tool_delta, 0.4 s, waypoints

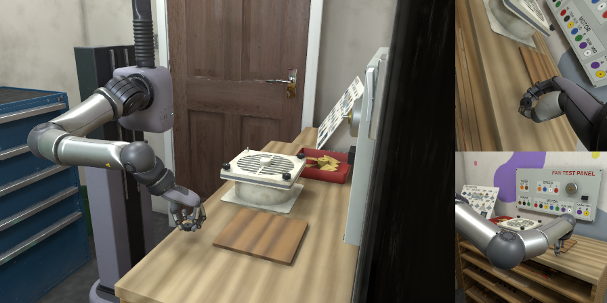R -91 431 718, 0 100 0, 99 0 13, 15, tips 13 26 104, 20 53 105, 5 53 105, -8 34 51. Base. Camera 463, 0 33 94, 100 0 0

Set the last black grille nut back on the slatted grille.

R500500488500500500486t501513496i499493498m500493498r500500497 B500500500
